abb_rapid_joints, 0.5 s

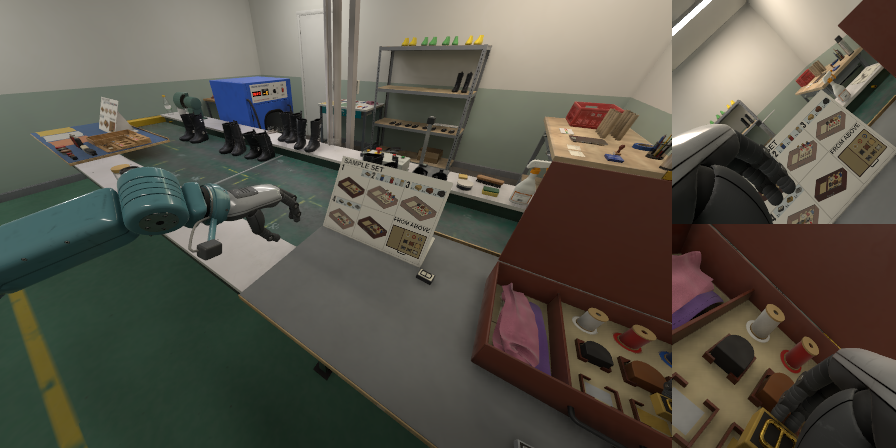R joints -37 35 55 117 45 -69 16, 245 -602 98, 1 0 -100, 81 -59 1, 30, tips 15 25 124, 21 70 125, 4 71 125. L joints 77 55 -67 121 60 -46 29, 500 108 304, 31 -28 -91, -66 62 -42, 41, tips 15 -19 124, 21 -75 125, 4 -75 125. Torso joints 392. Base. Head 0 37. Camera 129 0 592, 80 0 -60, 0 -100 0
T_ROB_R: MoveAbsJ [-37.2,35.2,55.5,116.7,45.1,-69.2,15.6], vmax, fine, tool0;
T_ROB_R: g_MoveTo 30.4;
T_ROB_R: Set_thumb [15.0,25.1,123.9];
T_ROB_R: Set_index [20.7,69.7,125.4];
T_ROB_R: Set_middle [3.9,71.1,124.9];
T_ROB_L: MoveAbsJ [77.5,54.6,-66.9,121.0,60.0,-46.1,29.3], vmax, fine, tool0;
T_ROB_L: g_MoveTo 41.3;
T_ROB_L: Set_thumb [15.3,-18.8,124.1];
T_ROB_L: Set_index [21.0,-75.0,125.3];
T_ROB_L: Set_middle [4.3,-75.2,125.2];
Set_torso [392.0];
Set_base [0.0,0.0,0.0];
Set_head [0.1,37.2];

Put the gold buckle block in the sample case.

T_ROB_R: MoveAbsJ [-37.1,34.4,54.5,116.7,43.8,-68.1,15.5], vmax, fine, tool0;
T_ROB_R: g_MoveTo 15.5;
T_ROB_R: Set_thumb [16.3,38.8,120.7];
T_ROB_R: Set_index [20.7,60.1,123.2];
T_ROB_R: Set_middle [4.1,67.5,123.9];
T_ROB_L: g_MoveTo 41.6;
T_ROB_L: Set_thumb [15.6,-19.5,124.1];
T_ROB_L: Set_index [21.0,-74.5,125.3];
T_ROB_L: Set_middle [4.4,-75.3,125.2];
Set_base [0.1,-0.1,0.0];
Set_head [0.2,37.1];
